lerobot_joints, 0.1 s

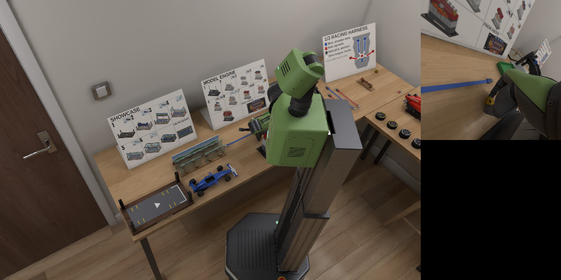R joints -44 36 109 -89 121, 90 -426 17, -17 4 -98, -26 -97 0, 8, tips 15 32 124, 15 65 125, 6 44 67, -10 41 58. Torso joints 842. Base. Camera 297 794 1447, 4 -64 -77, -100 -6 0
{"j1.pos": -44.0, "j2.pos": 35.6, "j3.pos": 109.2, "j4.pos": -89.5, "j5.pos": 121.2, "grip.pos": 8, "thumb_x.pos": 15.1, "thumb_y.pos": 31.6, "thumb_z.pos": 124.4, "index_x.pos": 15.2, "index_y.pos": 64.5, "index_z.pos": 125.5, "middle_x.pos": 6.3, "middle_y.pos": 43.7, "middle_z.pos": 66.7, "ring_x.pos": -9.9, "ring_y.pos": 41.0, "ring_z.pos": 58.3, "t1.pos": 841.8, "forward.pos": 0.0, "left.pos": 0.0, "turn_left.pos": 0.0}

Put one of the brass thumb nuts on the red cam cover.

{"j1.pos": -46.3, "j2.pos": 37.9, "j3.pos": 112.6, "j4.pos": -90.4, "j5.pos": 123.5, "grip.pos": 0, "thumb_x.pos": 16.0, "thumb_y.pos": 44.6, "thumb_z.pos": 120.4, "index_x.pos": 17.2, "index_y.pos": 51.1, "index_z.pos": 121.7, "middle_x.pos": 6.3, "middle_y.pos": 43.7, "middle_z.pos": 64.3, "ring_x.pos": -9.8, "ring_y.pos": 41.4, "ring_z.pos": 57.3, "t1.pos": 841.9, "forward.pos": 0.0, "left.pos": 0.0, "turn_left.pos": 0.0}
